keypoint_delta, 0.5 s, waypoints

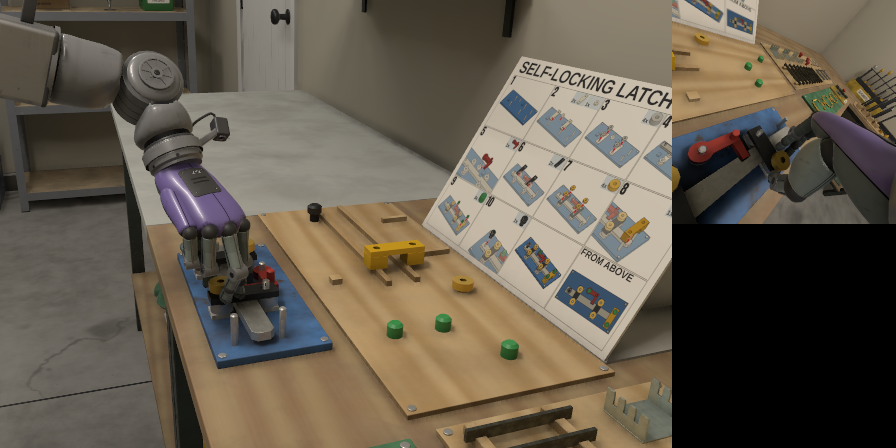R -121 332 690, -1 100 0, 69 0 -72, 29, tips 15 26 122, 24 70 123, 6 70 123, -9 31 78, -18 33 70. Base. Camera 376, 1 35 94, 100 -3 0

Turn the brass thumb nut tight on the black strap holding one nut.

R499500499482499455518499549t500499500i500500500m500500500r499500499l501500500 B500500500
